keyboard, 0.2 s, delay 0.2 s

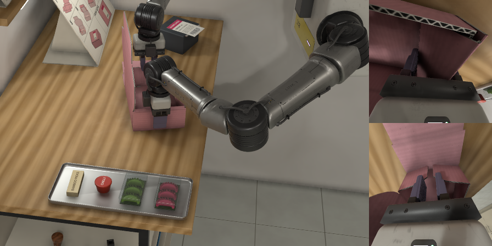R -64 1047 1680, -1 100 0, 98 1 20, 24. L -23 1093 1460, -1 100 7, 19 8 -98, 50. Base. Camera 1123, 3 60 80, 100 -5 0

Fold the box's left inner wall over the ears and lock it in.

R> z2
